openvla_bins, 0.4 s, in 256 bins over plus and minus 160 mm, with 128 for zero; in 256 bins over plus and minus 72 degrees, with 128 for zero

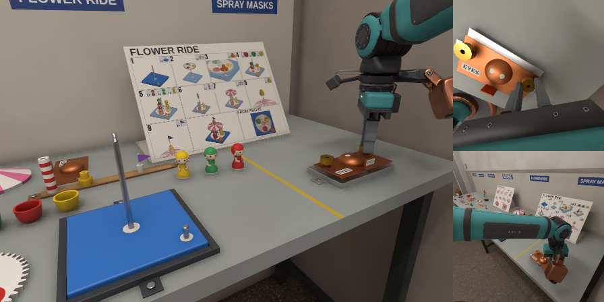R 311 -13 617, 3 93 36, 30 -35 89, 24. Camera 263, -3 -93 -36

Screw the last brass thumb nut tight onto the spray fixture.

128 128 129 130 189 151 1
